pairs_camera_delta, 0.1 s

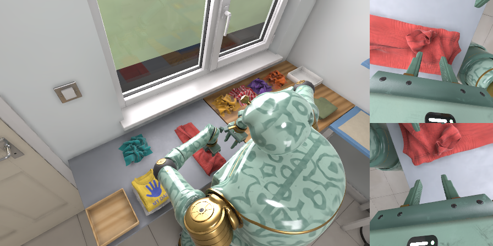R 254 114 1129, -24 69 69, -55 -68 49, 45. L 144 158 1109, 12 52 84, 55 68 -49, 41. Base. Camera 1049, 5 -61 -79

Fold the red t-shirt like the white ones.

R: position x=+21 y=-10 z=+9 rotation rx=-0.2 ry=-0.4 rz=-0.1 | L: position x=+17 y=-11 z=+22 rotation rx=+0.8 ry=+0.8 rz=-0.6 | base forward=+0 left=+0 turn_left=+0.0
